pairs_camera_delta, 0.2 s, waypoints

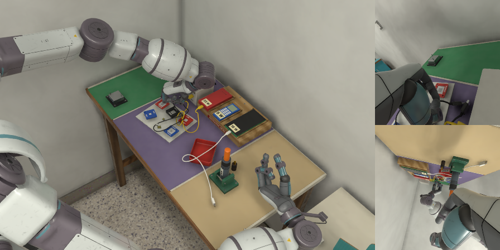R 266 110 1235, -10 -99 -3, -58 4 81, 12, tips 21 35 153, 23 81 155, 9 55 93. L -64 -96 1716, -9 59 80, 99 13 1, 0, tips 24 -48 133, 28 -65 136, 9 -54 86. Base. Camera 1234, 1 -68 -74

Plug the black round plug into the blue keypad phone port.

R: position x=+0 y=+0 z=+0 grip=+1 thumb thumb_x=+0 thumb_y=+0 thumb_z=+0 index index_x=+0 index_y=+1 index_z=+0 middle middle_x=+0 middle_y=+0 middle_z=+0 | L: position x=+0 y=+1 z=+0 thumb thumb_x=+0 thumb_y=-3 thumb_z=-1 index index_x=+1 index_y=+4 index_z=-2 middle middle_x=+0 middle_y=+0 middle_z=+0 | base forward=+0 left=+0 turn_left=+0.0
